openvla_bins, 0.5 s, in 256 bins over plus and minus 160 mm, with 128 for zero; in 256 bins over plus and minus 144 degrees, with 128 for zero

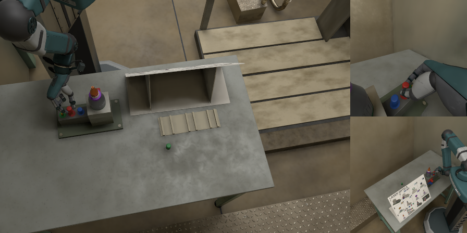R -391 -30 1250, 30 72 63, -77 57 -28, 5, tips 16 33 125, 16 62 125, 7 45 63. Base. Camera 1296, 8 -36 -93

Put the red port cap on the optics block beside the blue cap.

127 131 136 128 128 128 0 128 128 128 128 128 128 128 128 128 128 128 128
